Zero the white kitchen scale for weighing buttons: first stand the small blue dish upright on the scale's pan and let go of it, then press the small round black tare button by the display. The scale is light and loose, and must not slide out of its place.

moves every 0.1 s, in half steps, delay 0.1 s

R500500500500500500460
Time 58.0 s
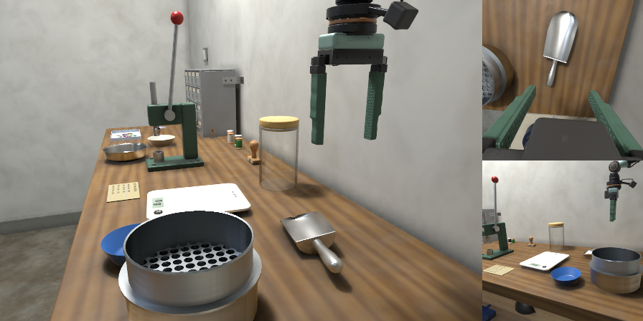C516 R539529372500600501595500532080

R482506501502500500460
R454516503504498501460
R432526504504500501468
R416532507507504503500
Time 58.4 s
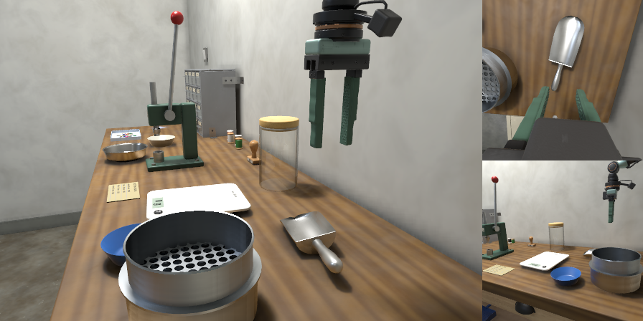C516 R532532373499600503594500533040

R408534508509506505500
R406534508507508505500
R404534507507512507500
R404534507507514509500
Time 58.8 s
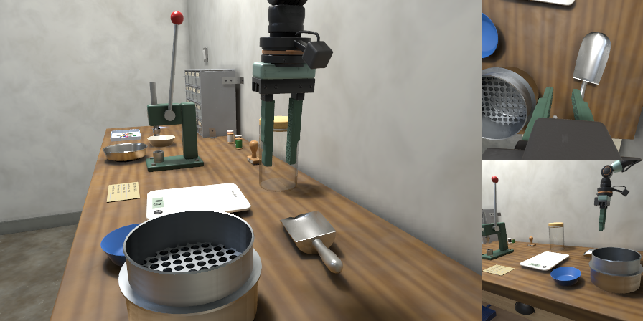C516 R512539374497600508596501528028

R404534507507516509500
R402534507507516509500
R402536507506516511500
R406538506506516511500
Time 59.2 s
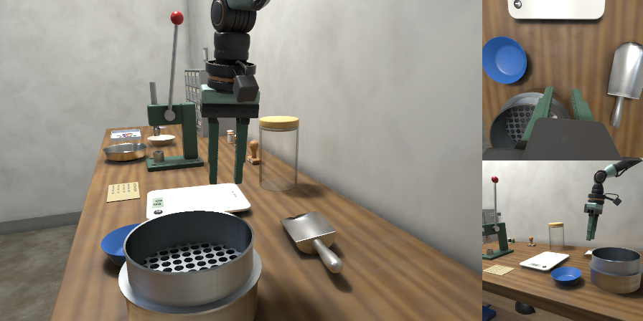C516 R491547376491599513598507517028

R414540505503514510500
R422540504503512510500
R440540503503512508500
R464538503503510506500
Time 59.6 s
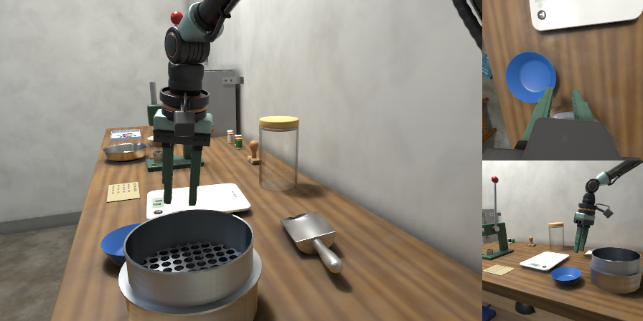C516 R473556377486598517599513507028

R482526501501506504500
R494510499500502502500
hold
hold
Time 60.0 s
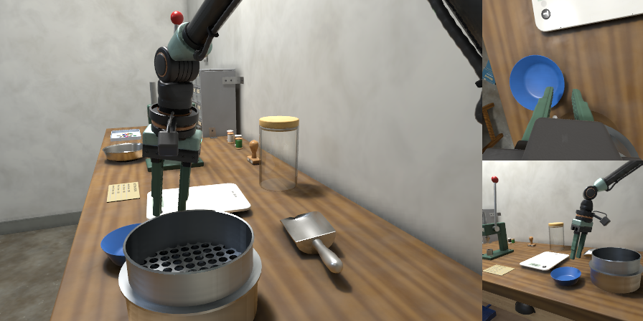C516 R470560377484597518599515503028

R495524497
R493546497500498500500
R494554499
R492550501
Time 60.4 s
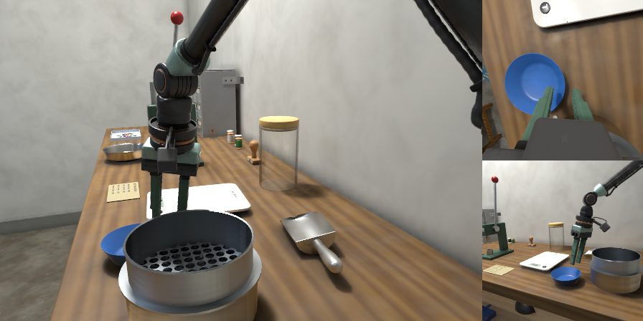C516 R469567377484597518599515504028

R492540503
R497528505
R498514502
hold
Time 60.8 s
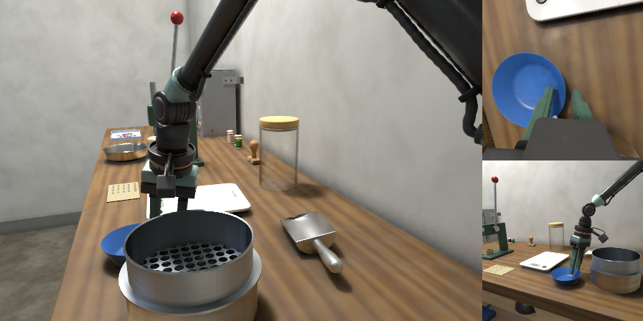C516 R468575378484597517599515504028

hold
R500500500500500500478
hold
hold
hold
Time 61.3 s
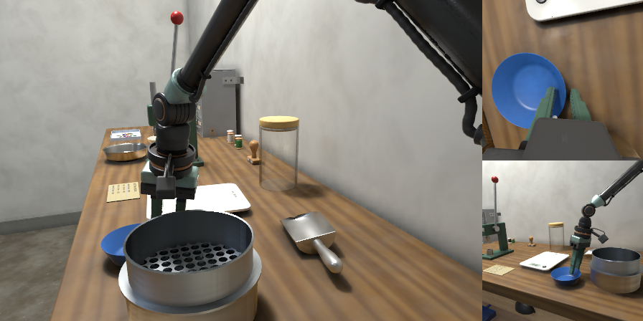C516 R468575378484597518599515504009

hold
hold
hold
hold
R503486506501512506500
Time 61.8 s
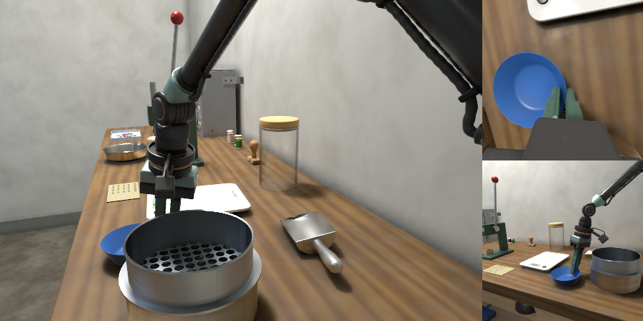C516 R467574378484597518599516504008

R506470511504524512500
R509468517504530514500
R507470521504532516497
R508472523504532516500
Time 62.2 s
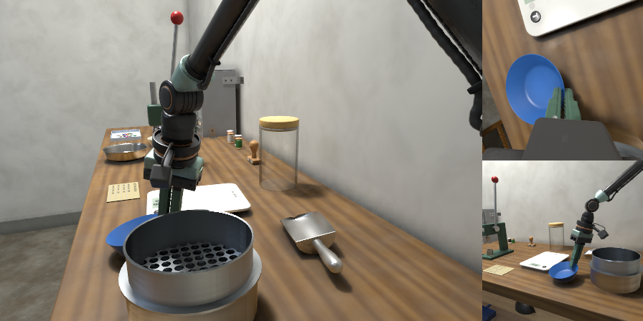C516 R468569380479595524596525487004

R510478525504530516500
R510480527504530516504
R512484528502530516500
R516486538502528514500
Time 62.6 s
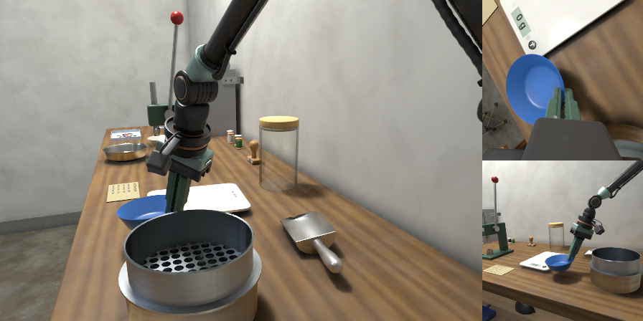C516 R470564386474591532586537466004

R521490547503524510500
R530494566503520506500
R539496583502518502500
R546498590500518500500
